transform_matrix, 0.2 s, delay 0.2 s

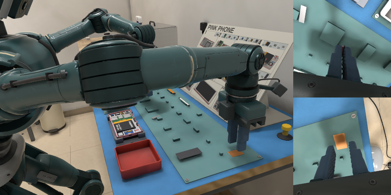R 550 -361 37, 0 0 -100, -5 -100 0, 25. L 443 -5 62, 0 1 -100, -30 95 1, 4. Base. Camera 222 -735 376, 26 88 -40, 95 -31 -9
right matrix: 0.999 -0.051 0.002 0.550 -0.051 -0.999 -0.003 -0.361 0.002 0.003 -1.000 0.037; gripper: 0.025
left matrix: -0.955 -0.298 -0.002 0.443 -0.298 0.954 0.011 -0.005 -0.002 0.011 -1.000 0.062; gripper: 0.004
base: 0.000 0.000 0.000

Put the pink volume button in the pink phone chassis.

right matrix: 0.999 -0.051 0.002 0.550 -0.051 -0.999 -0.003 -0.360 0.002 0.003 -1.000 0.037
left matrix: -0.608 -0.794 -0.001 0.399 -0.794 0.608 -0.001 -0.058 0.001 0.000 -1.000 0.057
